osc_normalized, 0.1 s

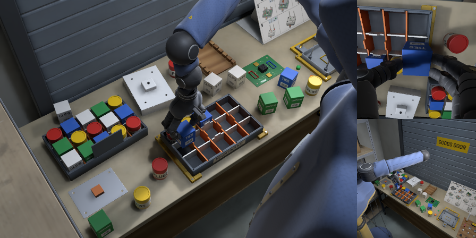R 532 -256 164, 6 -3 -100, 39 92 0, 50, tips 0 -36 176, 15 36 178, -15 36 178. Base. Camera 125 452 1268, 32 -52 -79, -85 -52 0

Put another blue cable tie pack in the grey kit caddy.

[-0.002, -0.002, -0.013, 0.000, 0.000, 0.000, 0.54, 0.000, 0.000, 0.000, 0.000, 0.000, 0.000, 0.000, 0.000, 0.000, 0.000, 0.000, 0.000]
